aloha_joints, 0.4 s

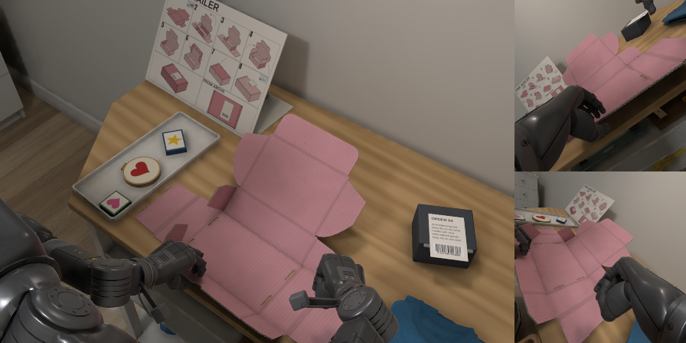R joints 44 78 -59 98 124 -40 -42, 434 -331 126, 0 33 -94, 77 60 21, 0, tips 21 44 81, 17 48 124, 7 43 75, -10 40 66, -22 39 60. L joints 18 0 -76 109 -36 -97 67, 316 -99 47, 30 0 -95, -95 0 -30, 18, tips 15 -30 124, 21 -63 125, 4 -61 125, -12 -61 122, -28 -63 109. Torso joints 333. Base. Camera -38 -626 1047, 49 46 -74, 68 -73 -1
[0.317, -0.004, -1.329, 1.910, -0.630, -1.696, 1.176, 0.18, 0.015, -0.030, 0.124, 0.021, -0.063, 0.125, 0.004, -0.061, 0.125, -0.012, -0.061, 0.122, -0.028, -0.063, 0.109, 0.774, 1.367, -1.033, 1.708, 2.157, -0.698, -0.727, 0.00, 0.021, 0.044, 0.081, 0.017, 0.048, 0.124, 0.007, 0.043, 0.075, -0.010, 0.040, 0.066, -0.022, 0.039, 0.060, 0.333, 0.000, 0.000, 0.000]

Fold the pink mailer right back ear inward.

[0.317, -0.003, -1.329, 1.910, -0.630, -1.695, 1.176, 0.03, 0.015, -0.037, 0.124, 0.021, -0.055, 0.125, 0.004, -0.053, 0.125, -0.012, -0.052, 0.122, -0.028, -0.055, 0.109, 0.774, 1.367, -1.033, 1.708, 2.157, -0.698, -0.727, 0.00, 0.022, 0.045, 0.080, 0.017, 0.048, 0.124, 0.007, 0.043, 0.075, -0.010, 0.040, 0.066, -0.022, 0.038, 0.060, 0.333, 0.000, 0.000, 0.000]
